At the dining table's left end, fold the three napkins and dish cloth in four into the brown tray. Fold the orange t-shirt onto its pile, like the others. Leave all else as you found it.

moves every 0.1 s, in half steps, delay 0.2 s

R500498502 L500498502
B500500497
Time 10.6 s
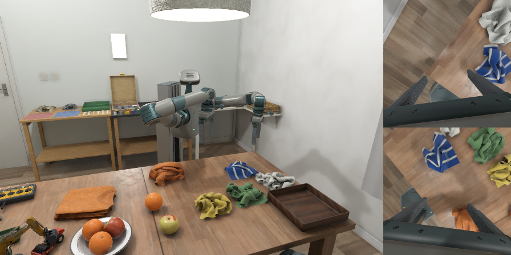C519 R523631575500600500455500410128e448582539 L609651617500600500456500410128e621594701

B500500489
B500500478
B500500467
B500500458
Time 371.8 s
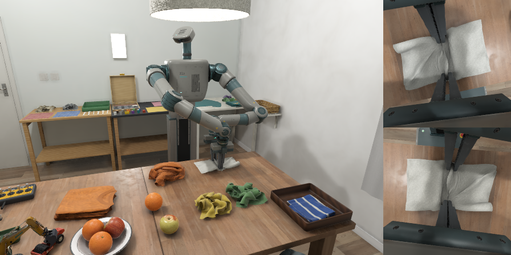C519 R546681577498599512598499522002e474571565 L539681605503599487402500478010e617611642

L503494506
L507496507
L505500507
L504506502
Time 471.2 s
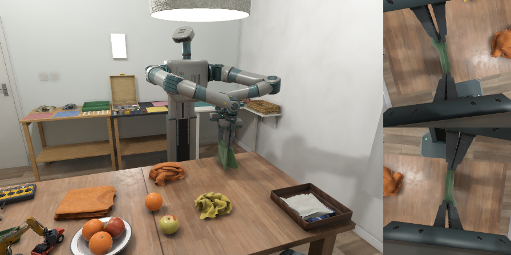C519 R554639571497599512598500519008e475546562 L548639599502599488402500481003e627554621

R479460492500526500500 L507460491502526498500
R477464493500532500500 L507462489500532500500
R475466493500536500500 L507466489500536500500
R474466495500536500500 L510466487500538500500
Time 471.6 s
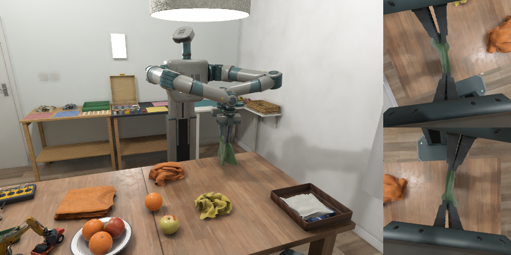C519 R551632569500599512600500503008e470540560 L549632597500599488400500498003e629547623

R472468495500536500500 L511468489500538500500
R473468493500538500500e467474492 L513470487500538500500
R473470493500538500500e467476492 L513470487500538500500
R472472495500538500500e468474494 L514472485500536500500
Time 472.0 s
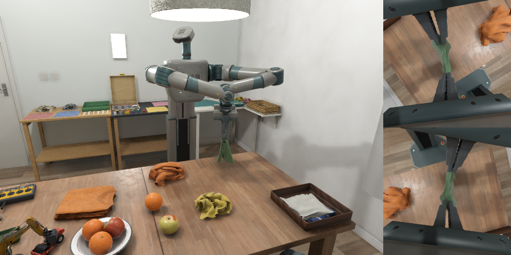C519 R546627567502599512598500480007e464536558 L552627595497599489402500521003e632542626

R473472493500536500500 L514472483500536500500
R474474495500536500500 L514474485500538500500
R476472495500538500500 L514472483500538500500e510474515
R480472498500538500500 L512472483500538500500
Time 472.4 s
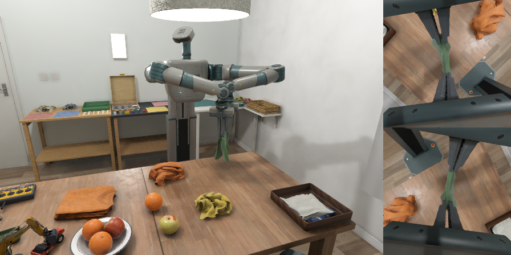C519 R543623566505599511592500461007e458531557 L554623592495599490408500540003e635538629

R482472498500538500500 L510472483500538500500
R484474498502538500500 L510474483500538500500
R486472500500538500500 L510474481498538500500
R486474502500536500500 L510474481500538498500
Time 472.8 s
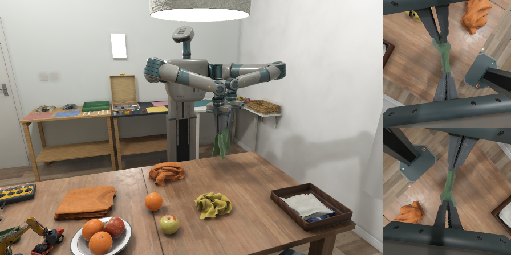C519 R540618566508599510578500438007e453526557 L557618588492599491422499563003e636534632

R485474504500536500500e485470504 L510474479500536498500
R485474506500536500500e485472504 L510472479500538500500
R485474506500538500500e487472505 L511474477500538500500
R485474508500538500500 L511474477500538500500
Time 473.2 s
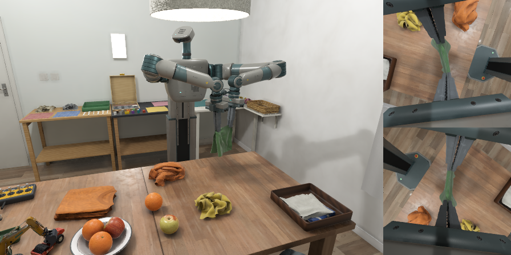C519 R538614566509599508565500424003e450521558 L559614585491599493436499577003e637532633

R487476509500538500500 L511476475500538500500
R489476511500538500500 L509476475498538500500
R489476511500538500500 L509476473498538500500
R491478511500536500500 L509478475498534500500
